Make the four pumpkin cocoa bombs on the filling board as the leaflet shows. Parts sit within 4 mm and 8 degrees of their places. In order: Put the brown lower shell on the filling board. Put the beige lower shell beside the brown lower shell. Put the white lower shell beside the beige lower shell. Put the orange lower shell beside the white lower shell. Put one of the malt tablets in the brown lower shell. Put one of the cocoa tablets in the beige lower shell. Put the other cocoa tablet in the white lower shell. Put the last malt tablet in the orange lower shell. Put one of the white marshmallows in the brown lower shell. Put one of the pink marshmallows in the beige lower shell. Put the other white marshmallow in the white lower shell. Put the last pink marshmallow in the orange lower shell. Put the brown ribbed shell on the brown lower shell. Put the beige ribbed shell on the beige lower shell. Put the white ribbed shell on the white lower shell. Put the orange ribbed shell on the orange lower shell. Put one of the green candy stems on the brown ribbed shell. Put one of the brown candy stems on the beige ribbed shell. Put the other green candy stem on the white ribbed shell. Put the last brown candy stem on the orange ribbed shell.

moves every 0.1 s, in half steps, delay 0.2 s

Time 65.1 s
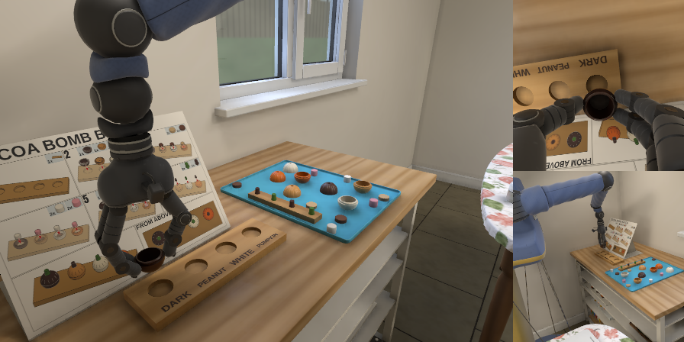C522 R458579362500600500419500442043t500467677i515532678m485533678e544446409

R503498500
hold
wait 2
R511512494
R519526488
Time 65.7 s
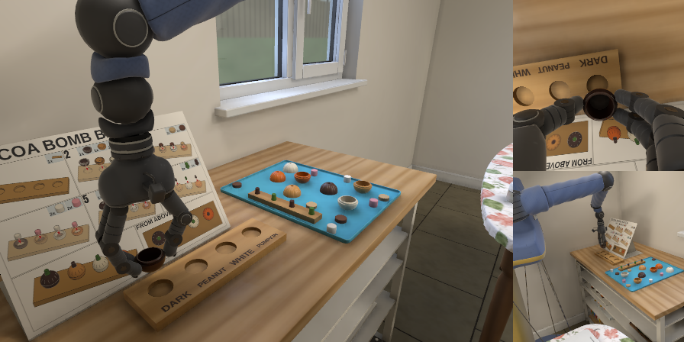C522 R458579362500600500418500442043t500467677i515532678m485533678e544446409

R519536488
R512538493
R506534495
R503522498t500503499i500497499
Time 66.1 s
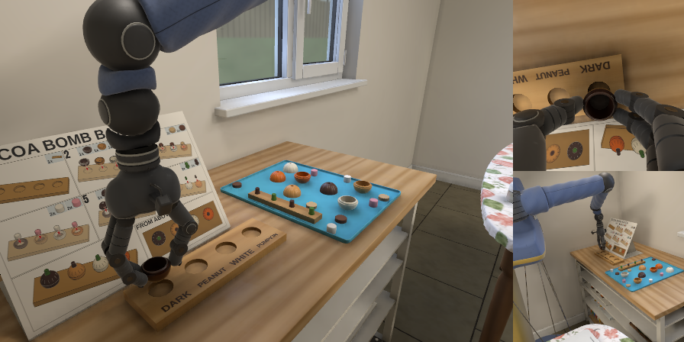C522 R461585360500600500418500442043t500467677i515532678m485533678e544451410

R502508499t500501500i500499500m500499500
Rt500499500i500501500m500501500
R502498499t500498500i500503500m500503500
Rt500497500i500504500m500504500
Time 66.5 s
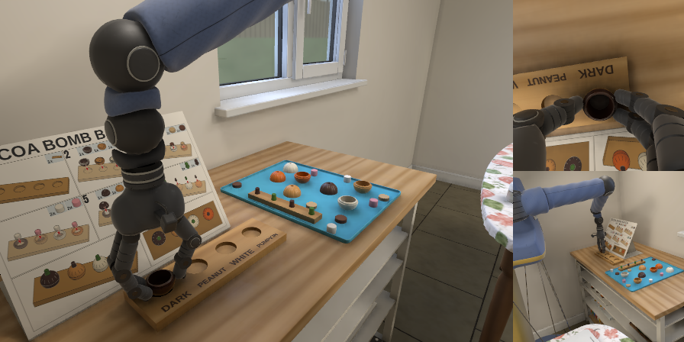C522 R461589360500600500418501442044t500467677i515532678m485533678e544453410

Rt500496500i500505500m500505500
Rt500495500i500504500
Rm500502500
hold
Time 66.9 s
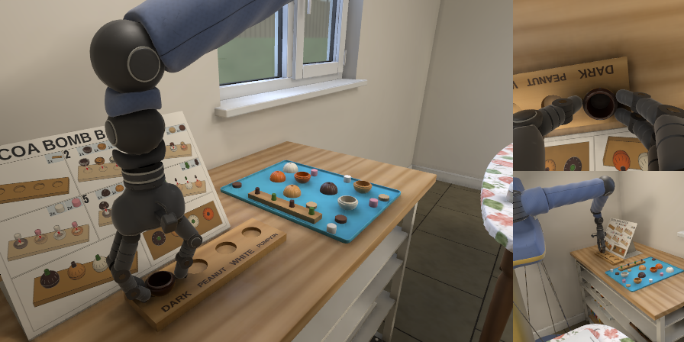C522 R461590360500600500418500442053t500462677i515537678m485538678e544453410

hold
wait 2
R502480499
R507460502e508470507
R523440517
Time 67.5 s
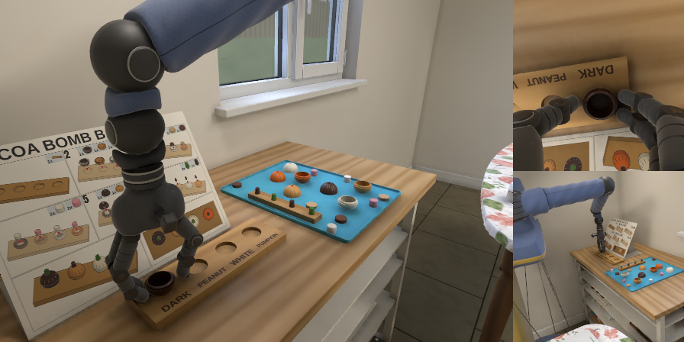C522 R461589360500600500418500442056t500460677i515538678m485539678e544453410

R543430532
R562440551
R575456561e568460568
R582472566e570470567
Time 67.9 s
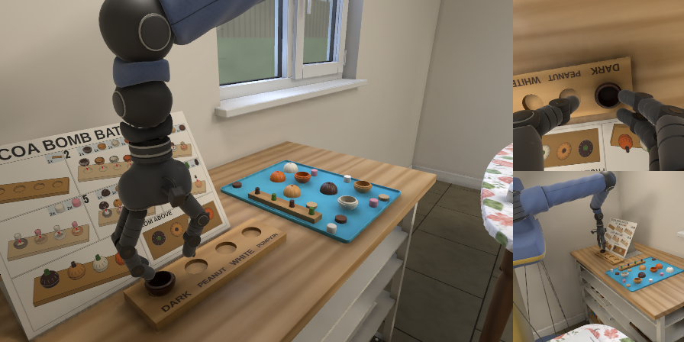C522 R467577365500600501419500442056t500460677i515538678m485539678e552442419

R583480567e576476568
R584490569e575486564
R584494569e578488561
R584496566e577492557
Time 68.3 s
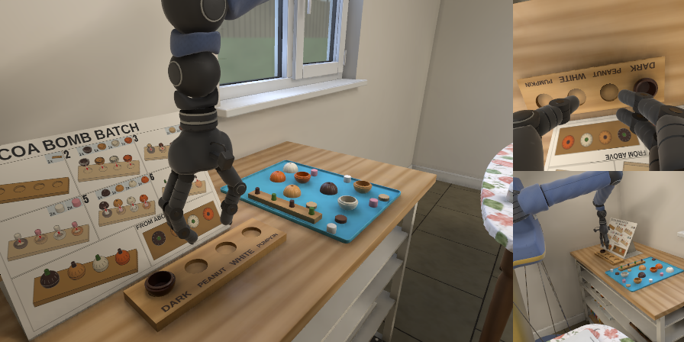C522 R487571382499600500419500442056t500460677i515538678m485539678e569436433

R584498566e580492554
R583498567e583492552
R583498567e586492549
R583498567e586494545
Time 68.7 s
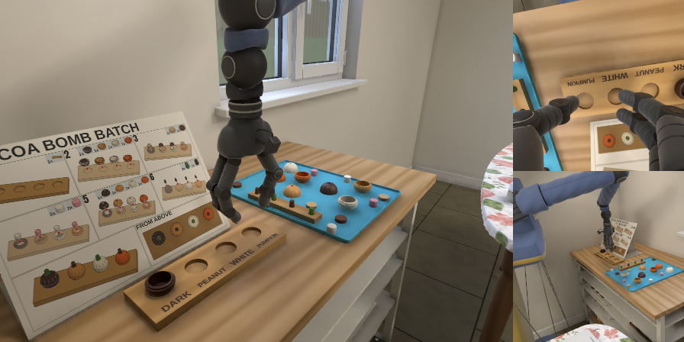C522 R503571395500600500419500442056t500460677i515538678m485539678e587433446

R583498567e589494543
R583498567e591494538
R583498567e593496534
R582496566e592496530
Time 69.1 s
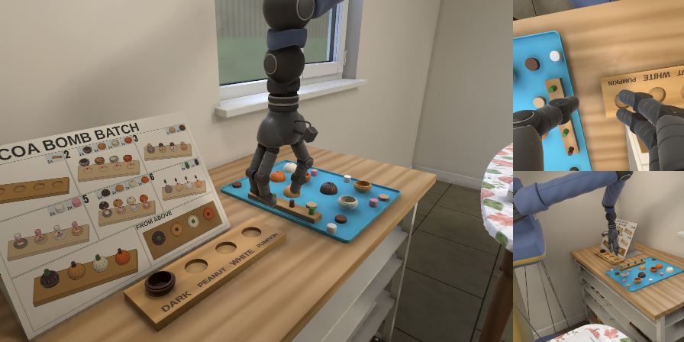C522 R523571412500600500419500442056t500460677i515538678m485539678e607431455

R583496565e595496528
R582498566e594494523
R583500567
R583496567
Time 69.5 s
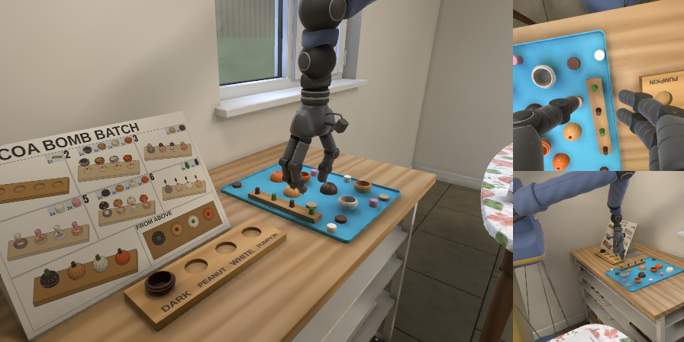C522 R541571427499600500419500442056t500460677i515538678m485539678e628429461

R584496566e599502514
R583500567
R582504566e607536513
R582510566e607544511
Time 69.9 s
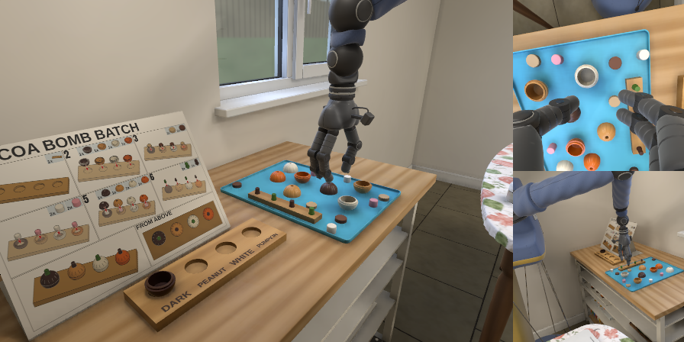C522 R557571441499600500419500442056t500460677i515538678m485539678e650429464

R582516566499500498500e594534503
R569526556e581550503
R556536543e564560504
R533540523
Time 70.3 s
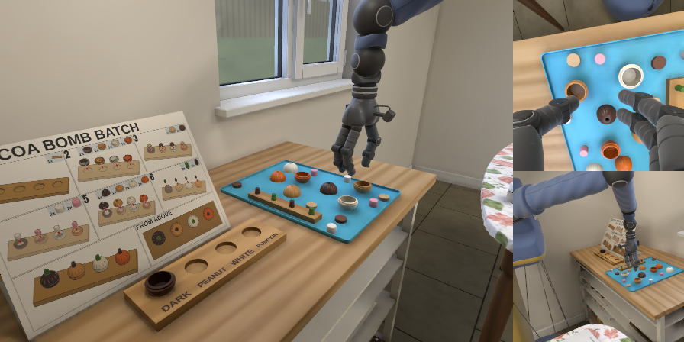C522 R576575457500600499419499442056t500460677i515538678m485539678e671438465

R511532507
R499516498
hold
R500498497
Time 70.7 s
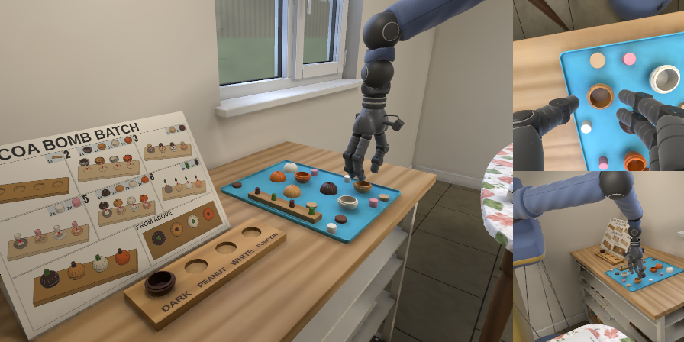C522 R580583460500600499419500442056t500460677i515538678m485539678e675445466

hold
hold
hold
R498496497
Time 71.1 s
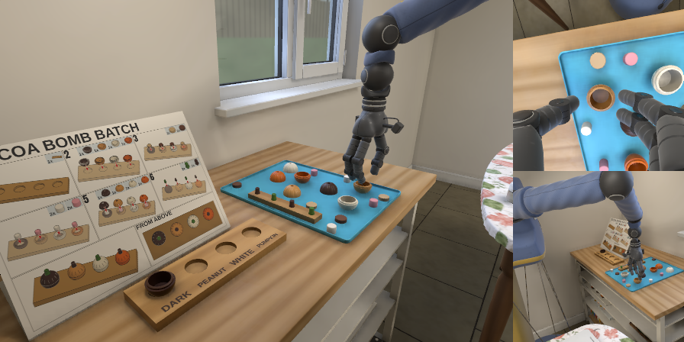C522 R581583460500600500419500442056t500460677i515538678m485539678e675445466

R496494495
hold
hold
hold
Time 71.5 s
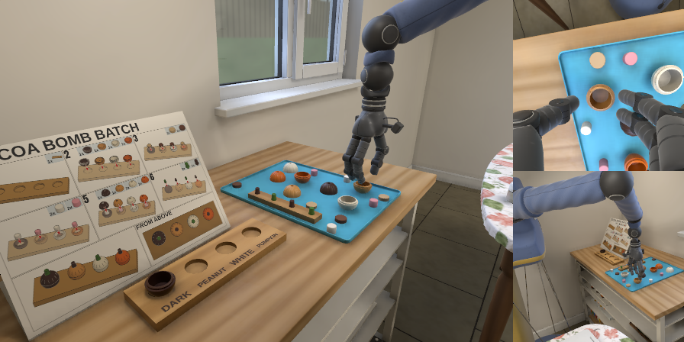C522 R580582460500600500419500442056t500460677i515538678m485539678e675445466

R498510497
R496522498
R494528499
R496528498
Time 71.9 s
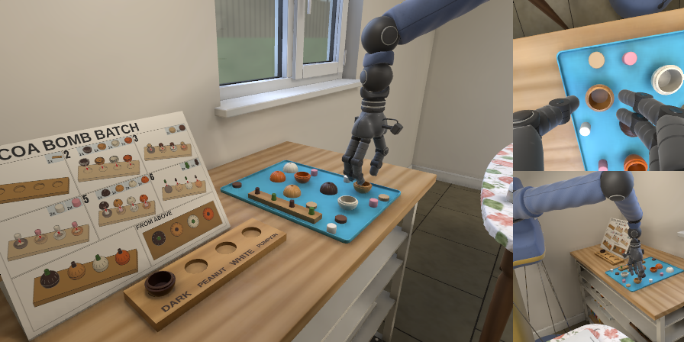C522 R580586460500600500419500442056t500460677i515538678m485539678e674446466

R499524498
R500514497t500505500i500496500m500495500
R500506497i500495500m500494500
R500502497t500505500i500495500
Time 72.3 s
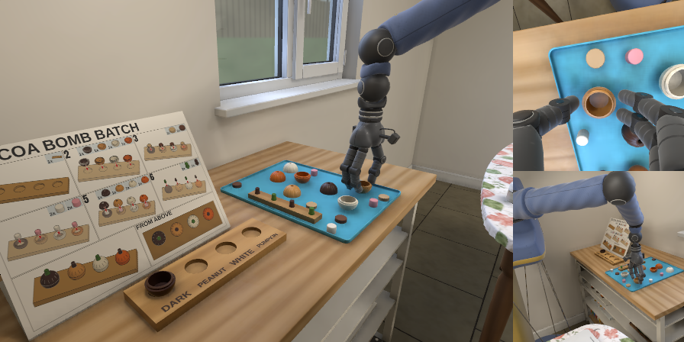C522 R579591460500600500419500442052t500462677i515537678m485537678e672450467

Rt500505500i500495500m500494500
Rt500505500i500495500m500494500
R499498496t500500499i500495500m500499500
Rt500503499i500499499m500498499
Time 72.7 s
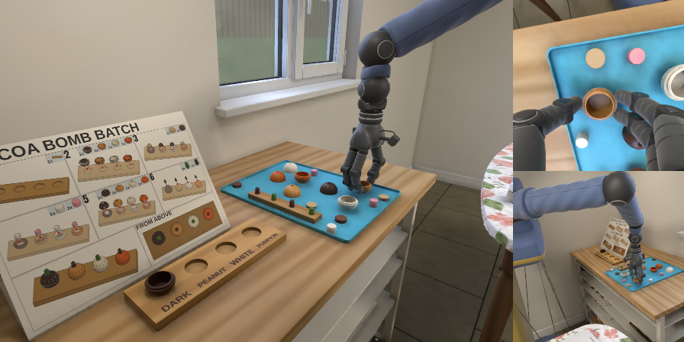C522 R579591460500600500419500442044t500466677i515532678m485532679e672450467

Rt500505499i500498499m500496499
Rt500506499
Rm500497499
R500498497
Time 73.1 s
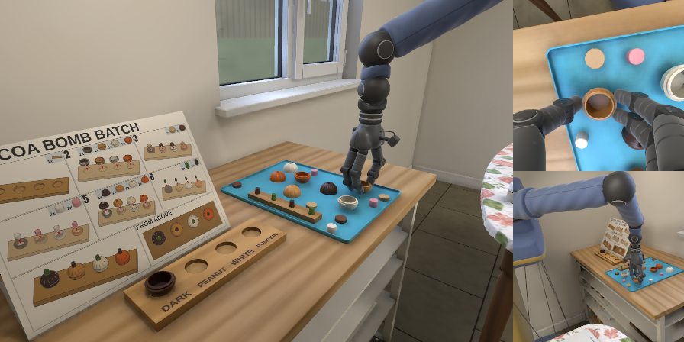C522 R579591460500600500419500442043t500467677i515532678m485532678e672450467

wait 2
R499480496e499488498
R495460494500498500500
R481440485502492499500
R464430470502484499500
R443436453500480500500e453462498
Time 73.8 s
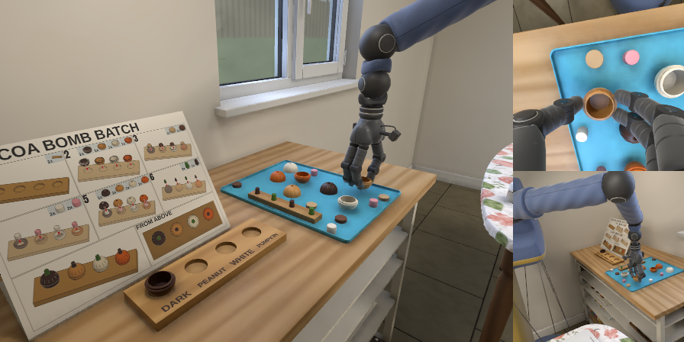C522 R578584459500600500420500440043t500467677i515532678m485532678e672446466

R429450444500478500500e433466499
R421466437499478498500
R419476434499478498500
R417486433500476500500e412496497
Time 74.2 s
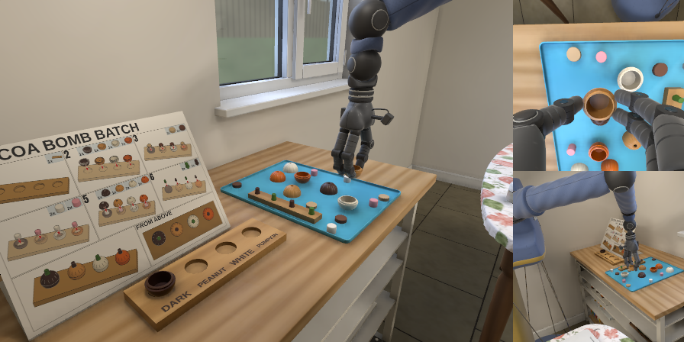C522 R564574448500600500431500428043t500467677i515532678m485532678e658438466

R417492433500474500500e409496494
R417496433500474500500e406496490
R417498433500476500500e402502485
R417496433498476501500e407500481
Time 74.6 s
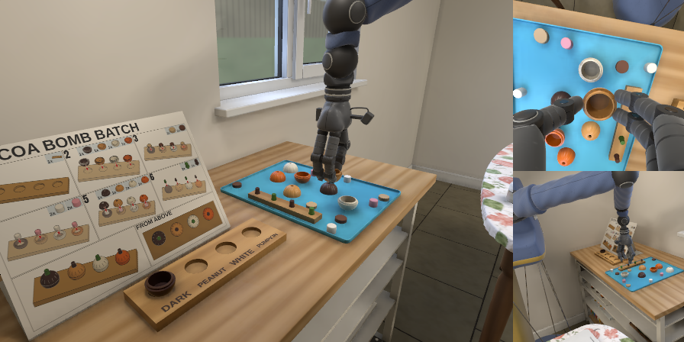C522 R544572432501600501447501415043t500467677i515532678m485532678e637437464

R417496433498474501500
R417498433500474500500
R419498431501474502500
R417498433500474503500e411502467
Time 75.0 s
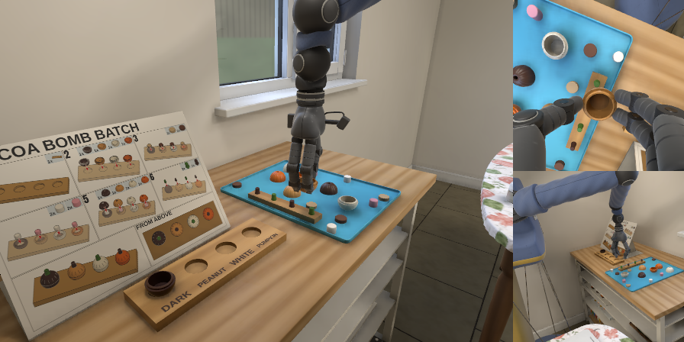C522 R528572420501600500462500407043t500467677i515532678m485532678e615437459

R419498431498474501500
R417496433500474500500
R417498433501474502500
R417498433501476502500e416504454
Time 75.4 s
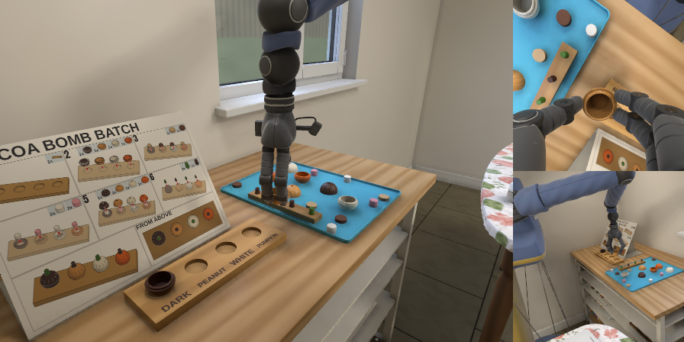C522 R511572406501600500481500402043t500467677i515532678m485532678e595437451

R417498433500476500500e414502448
R417498433500476500500e417504445
R417500433500476503500e420508443
R417502433500478503500
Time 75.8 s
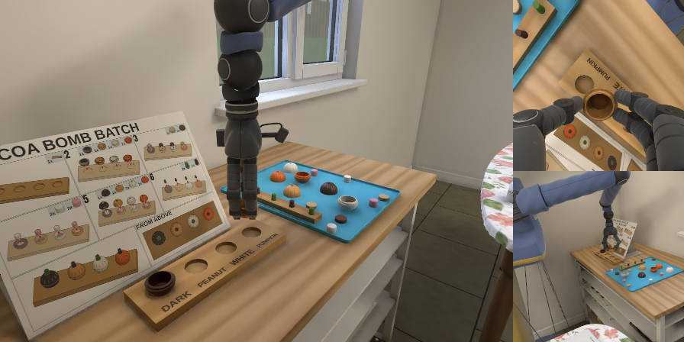C522 R491572390501600500502500400043t500467677i515532678m485532678e576437439

R420504436501480502500
R428512440500482500500
R440516448500486500500
R461522467501492502500e463518465
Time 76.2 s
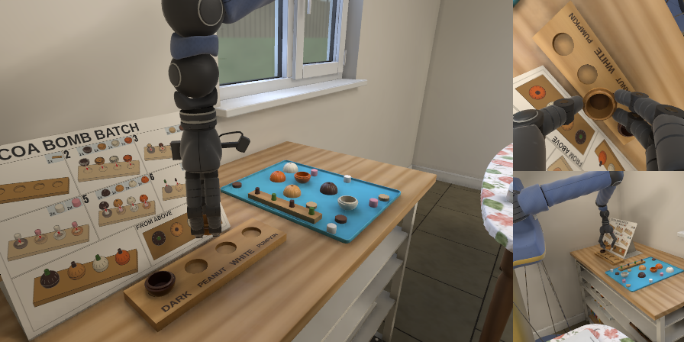C522 R476574378501600500515500401043t500467677i515532678m485532678e560440426

R483524485
R498514497
hold
hold
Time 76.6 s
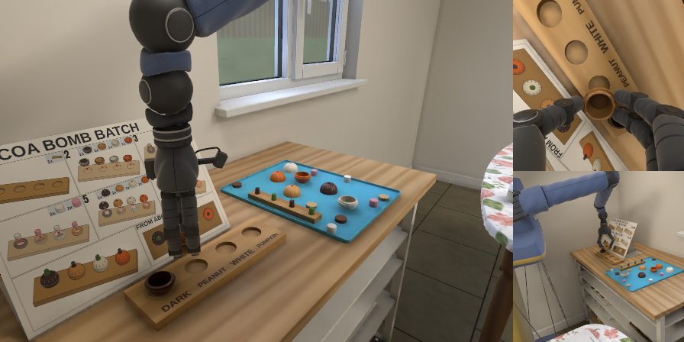C522 R470579374501600500518500402043t500467677i515532678m485532678e554443421

hold
R510512500
R517528502
R517538502
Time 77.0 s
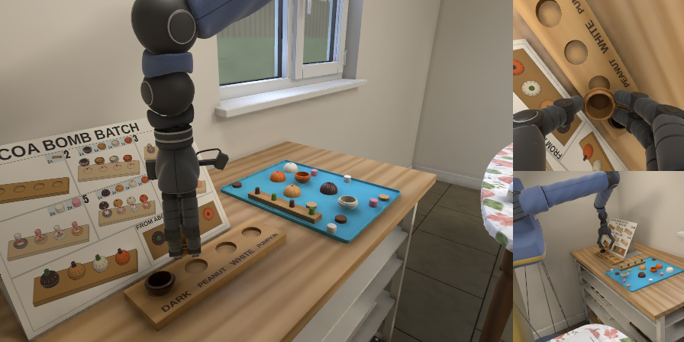C522 R471580374500600500518500402043t500467677i515532678m485532678e555443422

R511540501
R504532499
R502520499t500503499
R500508497t500501500i500499500m500499500
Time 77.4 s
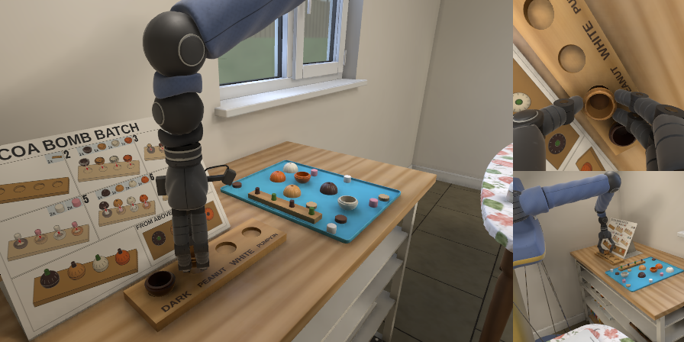C522 R473588375500600500518500402043t500467677i515532678m485532678e555449423

R500502497t500499500i500501500m500501500
Rt500498500i500502500m500502500
R502498499t500497500i500504500m500504500
Rt500496500i500505500m500505500
